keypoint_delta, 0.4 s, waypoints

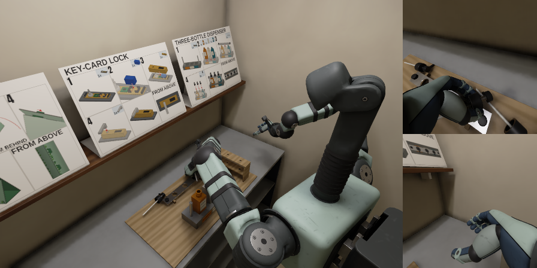R 274 638 970, -65 64 41, 53 -1 85, 55, tips 13 6 104, 17 73 106, 4 73 106, -10 73 103. L -45 819 877, 23 82 52, 87 -41 27, 26, tips 13 -19 104, 20 -58 105, 5 -57 105, -9 -34 53. Base. Camera 866, -1 56 83, 100 1 0

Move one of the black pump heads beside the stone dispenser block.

R500500500502500504498500496t500500500m500500500r500500500 L497469500488506497514494505t502481495i499511497m500510496r500500498 B500500500
